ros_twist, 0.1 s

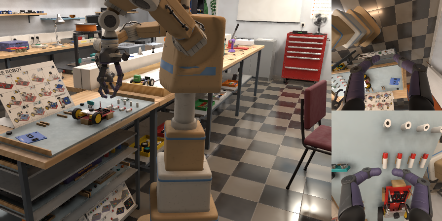R 403 -363 68, -12 7 -99, -86 49 14, 21, tips 0 -19 130, 0 18 131. L 308 308 301, 0 -1 -100, 63 78 0, 31, tips 0 24 146, 0 -23 147. Base. Camera 181 1412 588, -6 -95 -32, -100 6 2

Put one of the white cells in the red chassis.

right_twist: {linear: {x: 0.000, y: 0.000, z: 0.000}, angular: {x: 0.00, y: 0.00, z: 0.00}}
right_gripper: {position: 0.021}
right_thumb: {thumb_x: 0.000, thumb_y: 0.000, thumb_z: 0.000}
right_index: {index_x: 0.000, index_y: 0.000, index_z: 0.000}
left_twist: {linear: {x: 0.000, y: 0.000, z: 0.000}, angular: {x: 0.00, y: 0.00, z: 0.00}}
left_gripper: {position: 0.031}
left_thumb: {thumb_x: 0.000, thumb_y: 0.000, thumb_z: 0.000}
left_index: {index_x: 0.000, index_y: 0.000, index_z: 0.000}
cmd_vel: {linear: {x: 0.000, y: 0.000}, angular: {z: 0.00}}
